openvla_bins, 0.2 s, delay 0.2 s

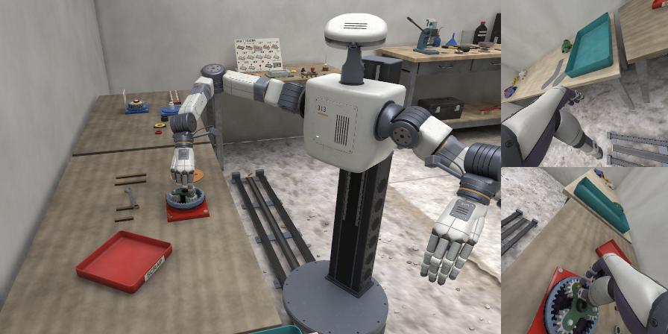R -203 73 1271, 1 90 44, 8 43 -90, 0, tips 15 36 124, 16 57 126, 7 44 74, -10 40 66, -22 39 59. L 395 192 784, 1 90 44, 72 -31 62, 96, tips 15 12 123, 21 -106 124, 4 -106 125, -13 -107 122, -28 -104 102. Base. Camera 705, -1 -90 -44

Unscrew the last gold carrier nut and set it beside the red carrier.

128 129 129 128 128 128 0 128 126 129 128 130 129 127 128 128 129 128 129 128 128 128 128 128 128 128 128 128 255 128 128 128 128 128 128 128 128 128 128 128 128 128 128 128 128 128 128
